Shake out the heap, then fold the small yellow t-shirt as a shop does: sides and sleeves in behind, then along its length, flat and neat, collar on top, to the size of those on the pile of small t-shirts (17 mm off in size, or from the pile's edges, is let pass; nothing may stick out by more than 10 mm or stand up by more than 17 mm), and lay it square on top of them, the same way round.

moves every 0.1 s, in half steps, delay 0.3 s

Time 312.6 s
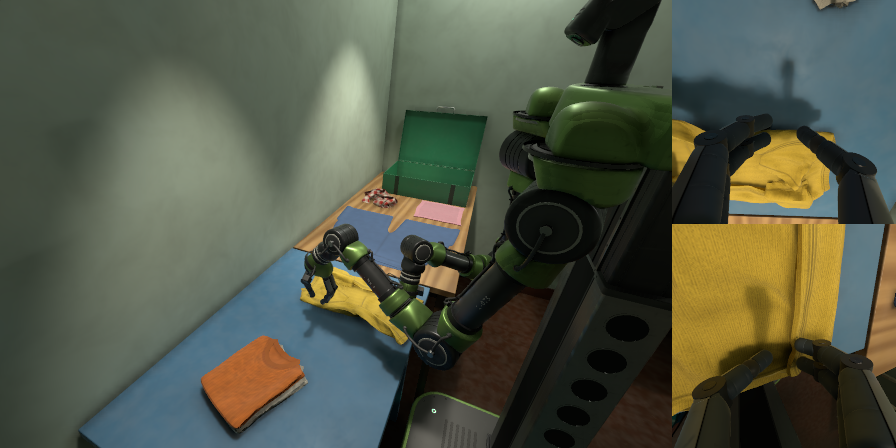C527 R565677450515594532541465584025t500479645i512520646m488520646e645643462 L491659440500600500411500547027t500523646i512479646m488479646e566639380

R493502481480500509500
R493500481480500509500
R491494480482500509500
R490486478485502508500
R490478476489504507500
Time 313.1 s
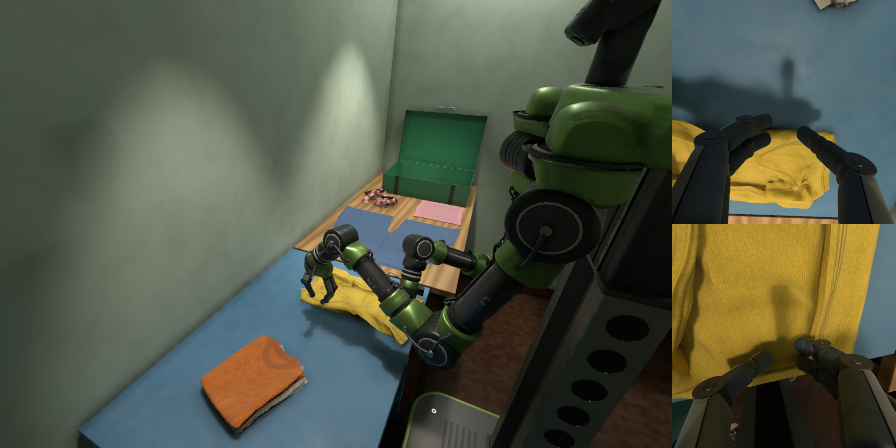C527 R562678446508598517543481588025t500479645i512520646m488520646e648643462 L491659440500600500411500547027t500523646i512479646m488479646e566639380

R490470476491504506500
R489468472491504504500
R486468470489504505500
R483470465491506504500
R481472459495508503500
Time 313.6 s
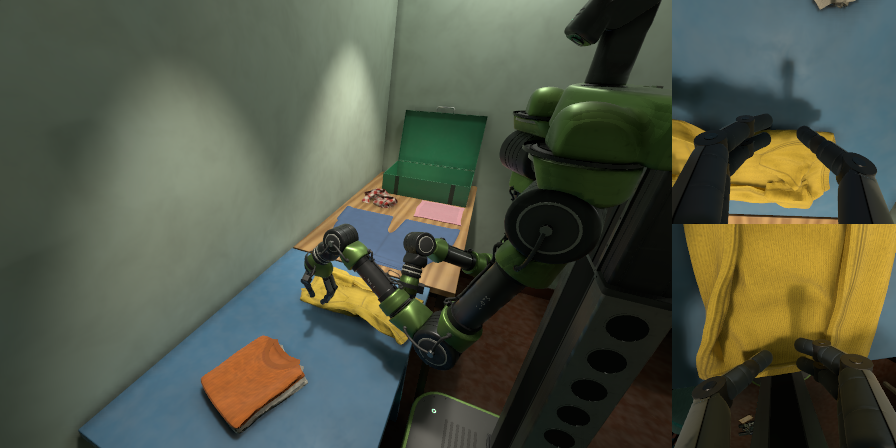C527 R560674440502600507545493589025t500479645i512520646m488520646e649643461 L491659440500600500411500547027t500523646i512479646m488479646e566639380

R479476452496510501500
R478478446496512501500
R475478440497512503500
R475480442497510503500
R481486457
